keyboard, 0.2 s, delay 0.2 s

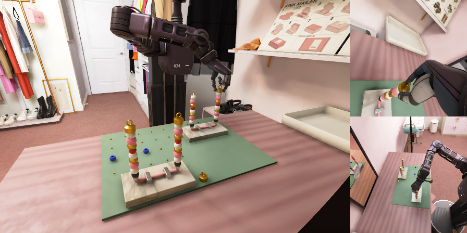R 181 171 655, 0 100 -1, 96 0 -28, 13, tips 14 21 105, 12 55 106, 6 38 63, -8 35 56, -17 33 50. Base. Camera 370, 0 41 91, 100 -1 0

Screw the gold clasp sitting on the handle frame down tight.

> z4 thumb -11 3 0 index 10 -3 0
